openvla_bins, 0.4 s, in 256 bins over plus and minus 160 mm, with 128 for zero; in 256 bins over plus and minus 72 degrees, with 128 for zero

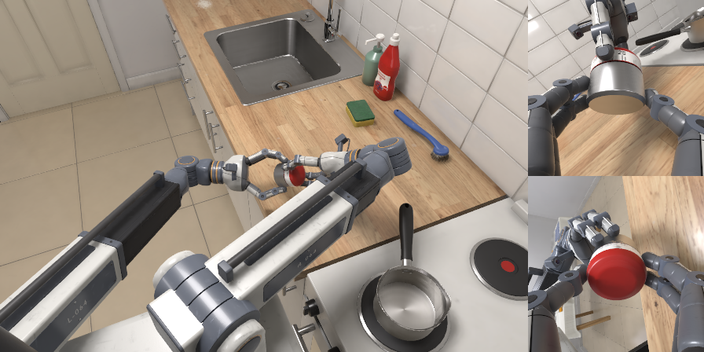R 80 -7 966, -77 13 62, 62 40 67, 54, tips 0 -36 145, 12 34 146, -12 35 146. L 45 -3 989, 99 4 -12, -5 99 -12, 54, tips 0 37 145, 12 -34 147, -12 -35 147. Camera 1755, -4 -66 -75

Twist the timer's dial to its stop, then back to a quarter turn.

128 129 127 186 124 77 78 128 128 128 128 128 128 128 128 128 128 128 128 128 128 128 80 128 128 128 128 128 128 128 128 128
